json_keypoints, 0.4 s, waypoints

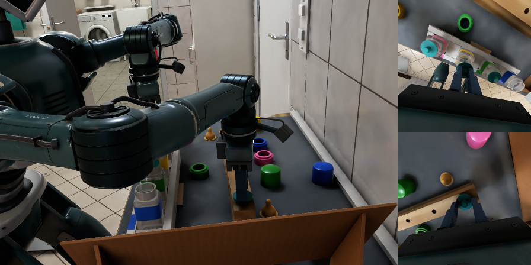R 494 -132 106, 0 0 -100, -16 -99 0, 33. L 299 54 185, 0 -1 -100, 22 -98 1, 13. Base. Camera 434 -766 509, -3 92 -39, 100 -1 -8
{"right": {"points": [493.4, -131.8, 226.0, 498.1, -105.5, 106.0, 489.8, -157.8, 105.9]}, "left": {"points": [298.5, 54.4, 304.7, 302.6, 37.5, 184.8, 295.5, 69.5, 184.6]}, "base": [0.0, 0.0, 0.000]}

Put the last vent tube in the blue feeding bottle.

{"right": {"points": [493.8, -131.6, 225.3, 498.5, -105.4, 105.4, 490.3, -157.7, 105.3]}, "left": {"points": [299.1, 53.9, 270.2, 303.1, 37.9, 150.3, 296.5, 68.1, 150.1]}, "base": [0.1, 0.1, 0.000]}
